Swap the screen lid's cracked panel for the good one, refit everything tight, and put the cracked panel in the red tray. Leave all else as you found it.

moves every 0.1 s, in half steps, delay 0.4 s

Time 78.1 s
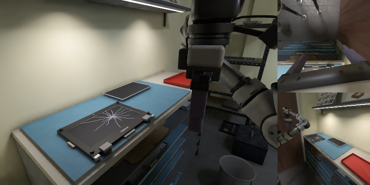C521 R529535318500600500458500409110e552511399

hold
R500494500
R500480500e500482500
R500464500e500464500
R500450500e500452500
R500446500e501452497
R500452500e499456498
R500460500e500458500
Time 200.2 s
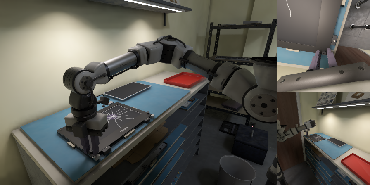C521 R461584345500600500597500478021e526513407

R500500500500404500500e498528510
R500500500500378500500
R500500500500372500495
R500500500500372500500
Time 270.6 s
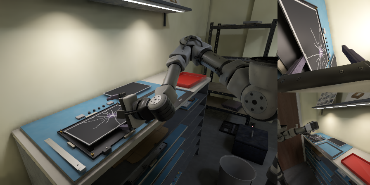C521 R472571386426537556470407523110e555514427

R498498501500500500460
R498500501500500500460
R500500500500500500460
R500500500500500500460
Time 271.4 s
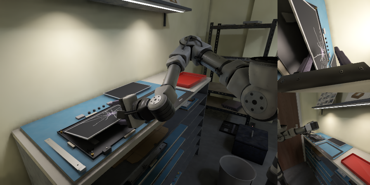C521 R472571386426537556470407523044e555514427

hold
R496490502
R498480501
R497466504
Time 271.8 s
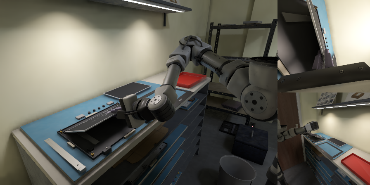C521 R472572386426538556470408523004e555514427

R500454509
R498448514e535484507
R498450519504500503500e534506514
R497460517e529514517
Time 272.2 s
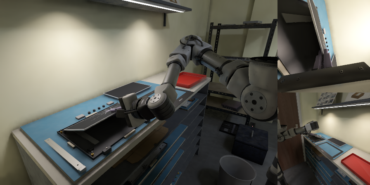C521 R472568386426538556470408523004e556512427

R498472514e521508510
R498486505
R501494502501500502500
hold
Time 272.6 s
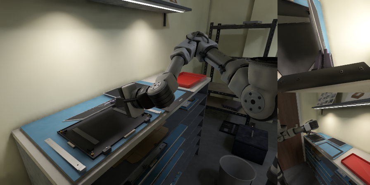C521 R471559390426537556470407522004e563512429

hold
hold
B500499496
B499495483
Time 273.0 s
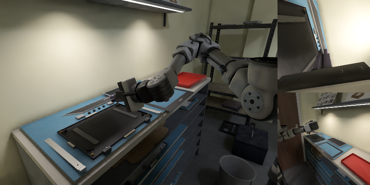C521 R471557390426537556470407522004e565512430

B499489464
B499484448
B499482439
B499482438
B499484445
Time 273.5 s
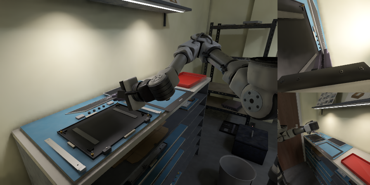C521 R478557403430537561472407524004e571512435

B499488459
B499493477
hold
hold
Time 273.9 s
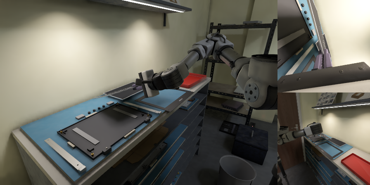C521 R496557432439537570476407528004e596512450

hold
hold
hold
R522496520500498500500
